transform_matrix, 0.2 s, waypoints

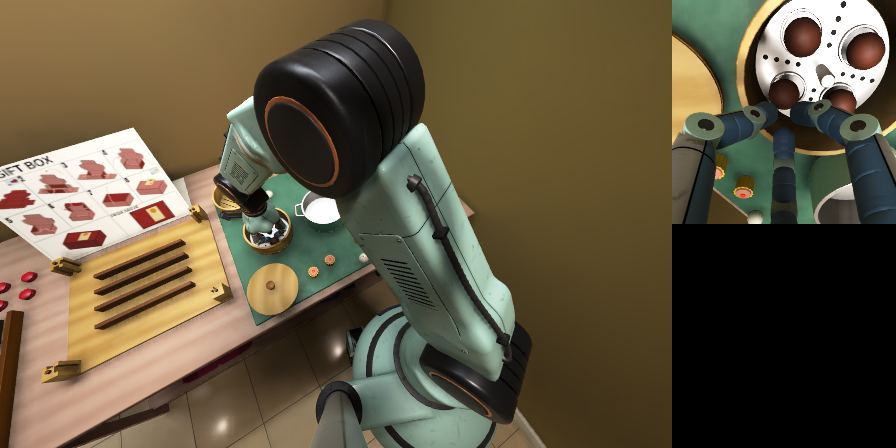R 365 345 92, 1 0 -100, 79 -61 0, 13, tips 0 -14 147, 12 7 147, -13 7 146. Base. Camera 33 199 705, 48 -8 -87, -16 -99 0
matrix: 0.609 0.793 0.005 0.365 0.793 -0.609 0.000 0.345 0.003 0.004 -1.000 0.092; gripper: 0.013; thumb: 0.000 -0.014 0.147; index: 0.012 0.007 0.147; middle: -0.013 0.007 0.146
base: 0.000 0.000 0.000

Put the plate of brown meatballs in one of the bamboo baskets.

matrix: 0.609 0.793 0.006 0.365 0.793 -0.609 0.001 0.345 0.004 0.004 -1.000 0.075; middle: -0.013 0.008 0.147
